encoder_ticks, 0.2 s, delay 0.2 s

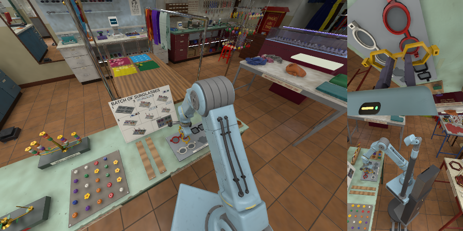R joints -36 42 -7 107 0 38 72, 486 258 69, -2 0 -100, 86 51 -1, 25. Torso joints 551. Base. Head 15 46. Camera 18 205 713, 67 18 -72, 26 -97 0
1636,2521,1965,3263,2048,2485,2867,25,551,0,0,2048,2216,2571

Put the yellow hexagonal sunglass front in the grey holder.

1666,2531,1891,3297,2160,2454,3018,0,551,0,0,2048,2215,2571
